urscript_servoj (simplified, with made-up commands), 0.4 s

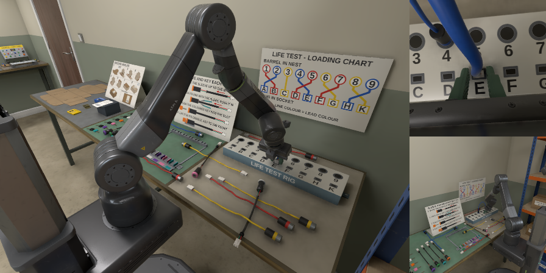R joints 24 48 85 31 22 -50, 596 -251 64, 48 0 -88, 0 -100 0, 27. Torso joints 466. Base. Camera -141 -498 605, 65 57 -51, 65 -76 -2
servoj([0.4181, 0.8456, 1.4871, 0.5426, 0.3923, -0.8763])
rq_move(193)
set_torso([0.466])
set_base([0.000, 0.000, 0.0000])

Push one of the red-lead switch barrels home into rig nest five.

servoj([0.4382, 0.7508, 1.5507, 0.5227, 0.4264, -0.8697])
set_base([0.000, 0.000, -0.0001])
